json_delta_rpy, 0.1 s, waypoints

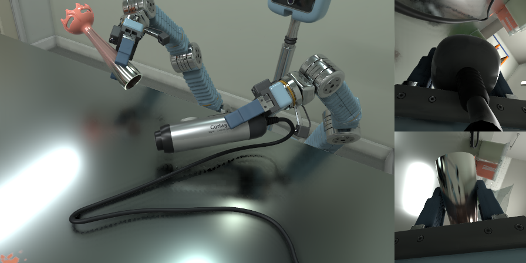R 623 -193 1114, 81 46 -37, 14 46 87, 50. L 619 123 1104, 79 -48 -39, 59 38 72, 66. Camera 1139 360 1506, -68 -41 -61, -58 81 10

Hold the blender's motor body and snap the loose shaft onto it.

{"right": {"position": {"x": 3.4, "y": 17.7, "z": 1.1}, "rotation": {"roll": 5.6, "pitch": 1.7, "yaw": 1.7}, "grip": 0.43}, "left": {"position": {"x": -7.2, "y": -6.1, "z": 0.4}, "rotation": {"roll": 2.1, "pitch": -3.8, "yaw": -4.5}, "grip": 0.59}}
